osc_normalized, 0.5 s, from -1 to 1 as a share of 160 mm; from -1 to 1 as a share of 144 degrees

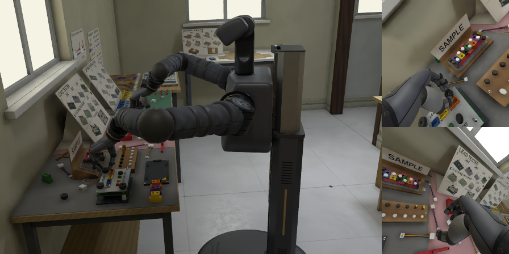R 486 -76 163, 0 0 -100, 97 -25 0, 29, tips 15 16 124, 15 78 126, 6 43 74, -10 40 66, -22 39 60. L 535 226 71, -1 0 -100, -100 2 1, 21, tips 18 -31 123, 23 -66 125, 6 -67 125, -10 -42 56, -22 -42 51. Base. Camera 9 1351 659, 17 -92 -35, -99 -17 -4

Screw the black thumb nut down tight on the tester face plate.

[0.000, 0.000, 0.000, 0.000, 0.000, 0.000, 0.39, 0.000, 0.000, 0.000, 0.000, 0.000, 0.000, 0.000, 0.000, 0.000, 0.000, 0.000, 0.000, 0.000, 0.000, 0.000, -0.002, 0.003, 0.001, 0.000, 0.001, 0.410, 0.60, -0.019, -0.011, 0.008, 0.000, 0.009, 0.005, 0.006, 0.025, 0.006, 0.001, 0.013, 0.068, 0.004, 0.019, 0.050, 0.000, 0.000, 0.000]
